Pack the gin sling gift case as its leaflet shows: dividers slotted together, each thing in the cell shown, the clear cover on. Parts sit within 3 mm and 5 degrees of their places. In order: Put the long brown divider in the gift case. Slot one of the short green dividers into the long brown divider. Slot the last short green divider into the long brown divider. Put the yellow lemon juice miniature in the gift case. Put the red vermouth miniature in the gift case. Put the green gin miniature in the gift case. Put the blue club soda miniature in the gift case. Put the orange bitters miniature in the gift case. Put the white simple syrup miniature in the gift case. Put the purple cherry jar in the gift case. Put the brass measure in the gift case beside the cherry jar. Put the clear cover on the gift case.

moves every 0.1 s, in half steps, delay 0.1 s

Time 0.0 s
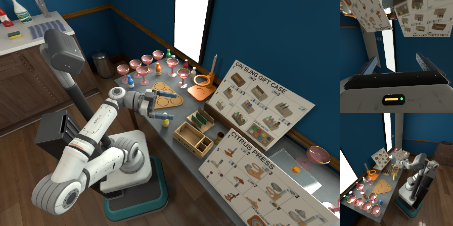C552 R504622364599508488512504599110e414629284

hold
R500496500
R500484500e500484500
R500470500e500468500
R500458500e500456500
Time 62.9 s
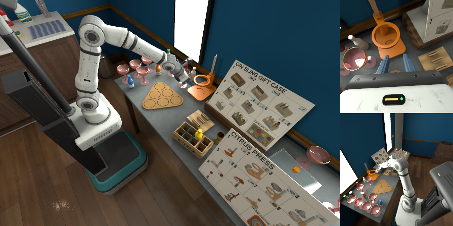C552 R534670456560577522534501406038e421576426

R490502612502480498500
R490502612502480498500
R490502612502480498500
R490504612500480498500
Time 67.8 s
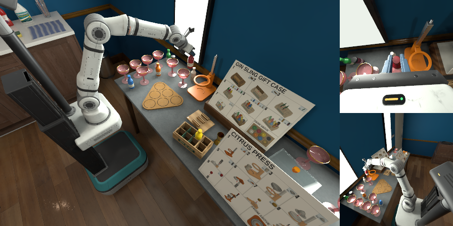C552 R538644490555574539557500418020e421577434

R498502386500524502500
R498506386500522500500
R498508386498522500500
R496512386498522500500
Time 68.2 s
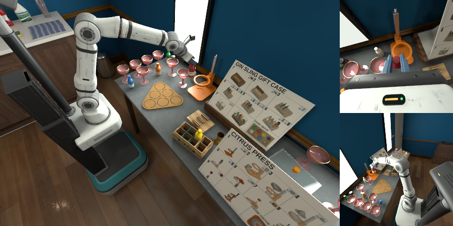C552 R537644466560574529543501410020e415574426

R496512386500522500500
R496516386500520500500
R498516388500518500500
R498518388498516500500
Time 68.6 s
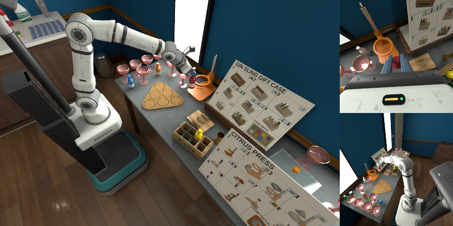C552 R537647441564574520529500404020e411572421

R498518388498516500500
R496520388500514500500
R496520388500514500500
R496524390500514500500
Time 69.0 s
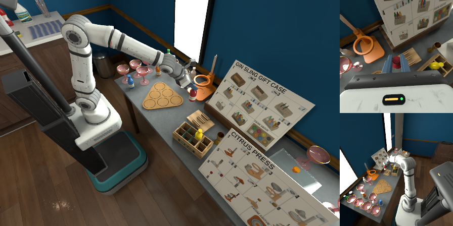C552 R536651418566574512518500402020e410572416

R496526392500512500500
R498530392500512500500
R498534394498512500500
R495544406498512500500
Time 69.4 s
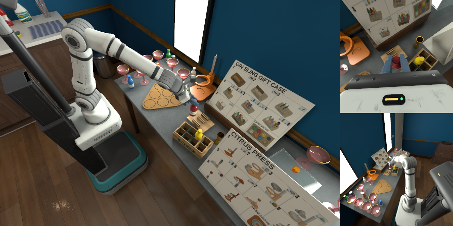C552 R535656394567574507509501400020e413574410

R494552422500510500500
R497552454500506500500
R499542484
R500522500
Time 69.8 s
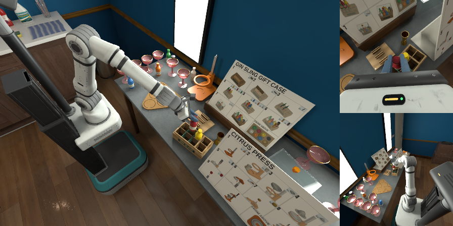C552 R534667378567574502503501400020e419576404

R500508502
hold
hold
hold
R500502500
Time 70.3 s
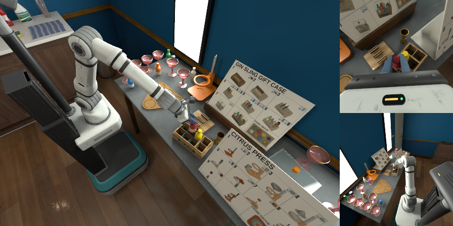C552 R534670378567574502502500400020e420577404

R500506500
R500510500
R500510500
R500510500
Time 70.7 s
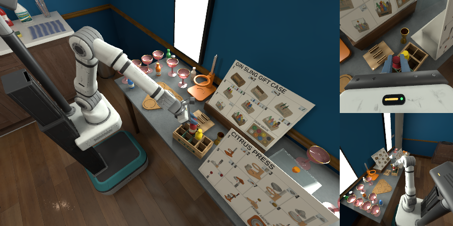C552 R535671378567574502502500400020e421577404

R500508500
R500510500
R500510500
R500510500
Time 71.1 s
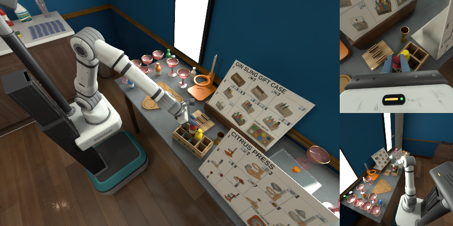C552 R535674378567574502502500400020e422578403

R498510500
R498510500
R500510500
R500510500
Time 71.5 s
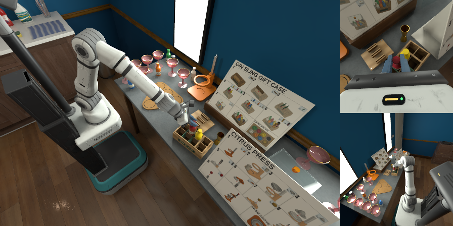C552 R535676378567574502502500400020e423578403

R500510502
R500510500
R500510500
R500510500
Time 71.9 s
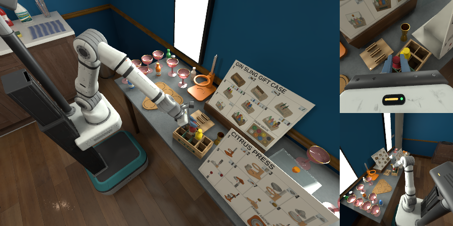C552 R535678378567574502502500400020e424579402

R498510500
R498510500
R500510500
R500510500
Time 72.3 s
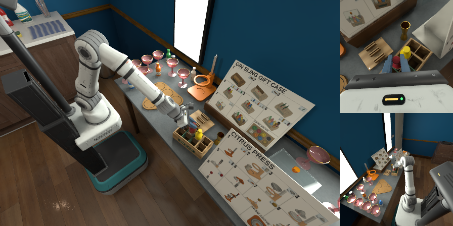C552 R534681378567574502503500400020e425580402

R500510500
R500510500
R500510500
R500510500
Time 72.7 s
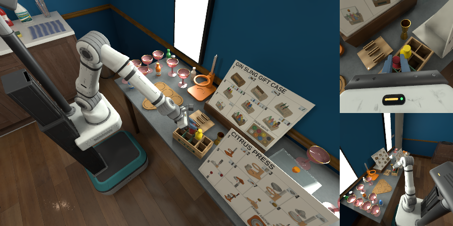C552 R535683378567574502502500400020e427580402

R500510500
R500508500
hold
R498502500
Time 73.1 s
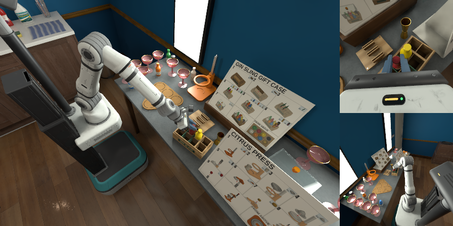C552 R535685378567574502502500400020e428581401

hold
hold
R500502500500500500500
hold
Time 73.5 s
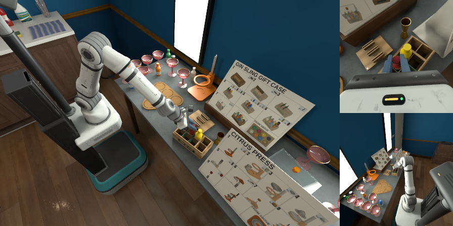C552 R535685378567574502502500400020e428581401

hold
R500500500
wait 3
R500500500500500500515
R500500500500500500508
hold
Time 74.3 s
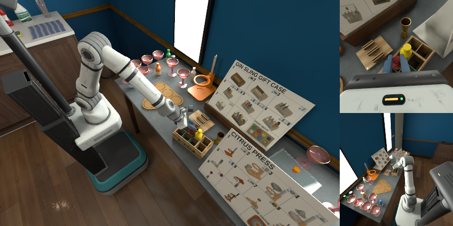C552 R535685378567574502502500400020e428581401

hold
R500498500
R496482500
R490460501
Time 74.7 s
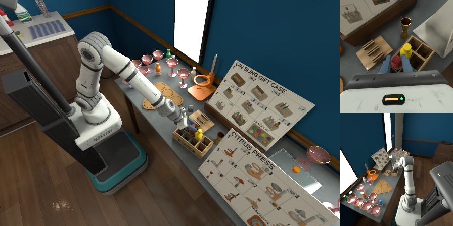C552 R535685378567574502503500400028e428581401

R485434509500498500500
R487420519500494500500
R487438551500488500500
R483472587500484500510
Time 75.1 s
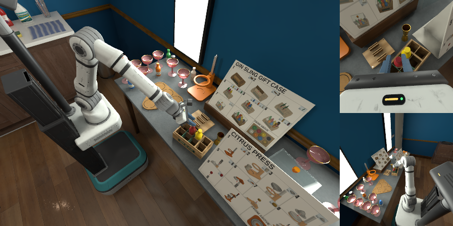C552 R532673380567574503504500400028e420577404

R480496609500480500500
R480500613500480500500
R478500611500480500500
R478500613500480500500
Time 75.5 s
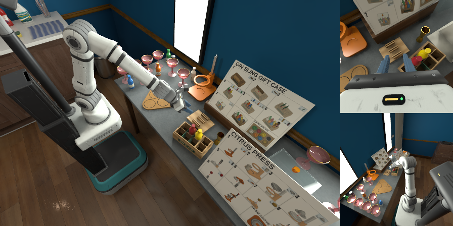C552 R528669401566574511517500401038e414574411

R478500613502478500500
R480498611502478500500
R478500611500480502500
R478500611500480502500
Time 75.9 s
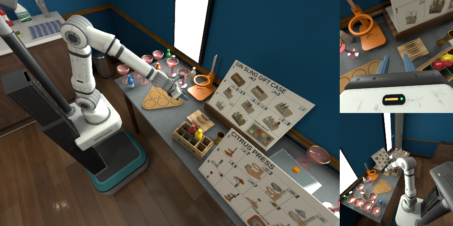C552 R524669424564574521532500405038e410572416

R478498611500480500500
R478498611502478500500
R478500611502478500500
R478500611502480500500
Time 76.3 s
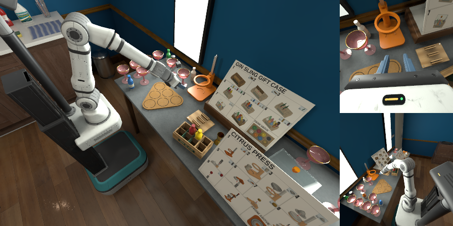C552 R519669448560574530545500411038e408572421

R478500611500480500500
R478498611500480500500
R480498611500480500500
R478498611502478500500
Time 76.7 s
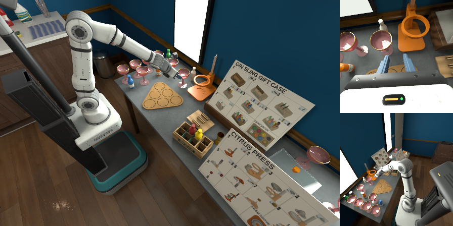C552 R515669472555574538557499418038e409572427

R478500611502478500500
R478498611500480500500
R478498611500480500500
R476498611502480500500
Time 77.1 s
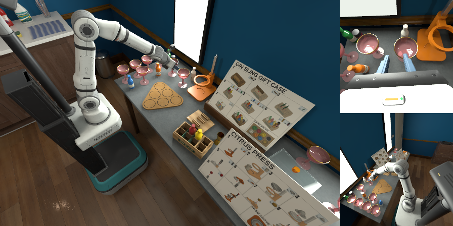C552 R510669495549574546569499428038e412574433

R478498609502480500500
R478498611500480500500
R478498611500478500500
R476498611500478500500
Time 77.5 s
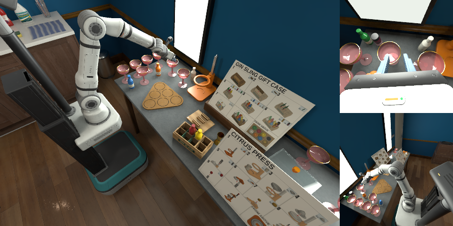C552 R505669519542574552579499438038e415577442

R476498611502480500500
R476498611502480500500
R478498609502480500500
R478500609500480500500
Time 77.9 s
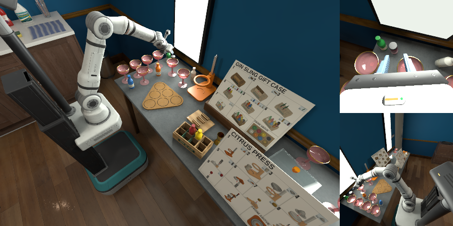C552 R500669542533574558587500451038e420582452

R481512597500482500500
R484526579502484500500
R493534552
R502534532
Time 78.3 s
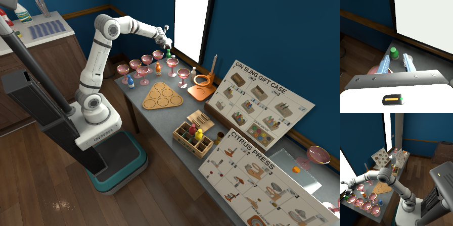C552 R496672563525575562593500462038e424589464

R505522514
R504508504
R500498500500500500500
hold
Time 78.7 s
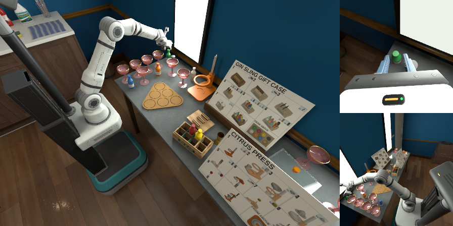C552 R497677567525574562593500463038e426593467

R500500500
hold
R502510508
R503524518
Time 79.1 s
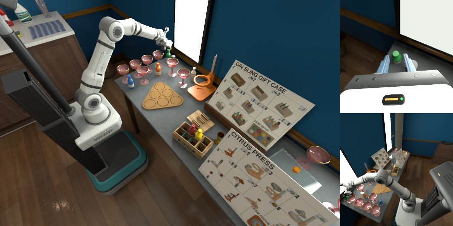C552 R497677567525574562593500463038e426593467

R507534524
R509536525
R507530522
R505526518
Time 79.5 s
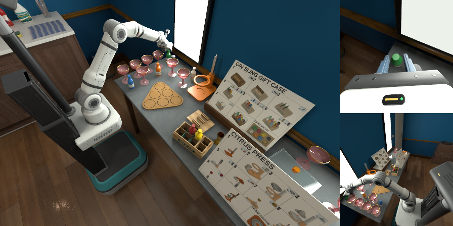C552 R498684572524574562593500464038e429598472

R503516510
hold
hold
R500498500500500500462
hold
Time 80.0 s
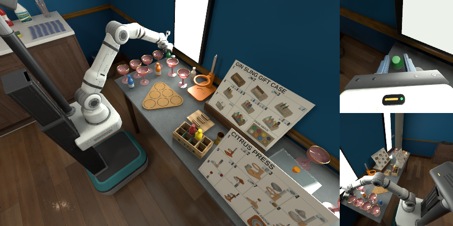C552 R499687574524574562593500463038e430601474

hold
hold
hold
hold
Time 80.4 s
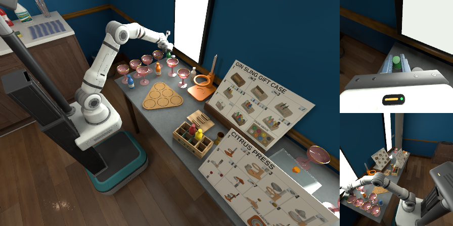C552 R499687574524574562593500463020e430601474

hold
hold
R500476500
R500448500
R500416498500502500500
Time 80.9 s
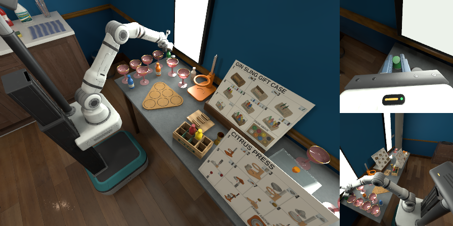C552 R499684574524574562593500463020e430600474

R500398496500504500500
R500388494500506500500
R501390486500508500500
R506402462500512500500
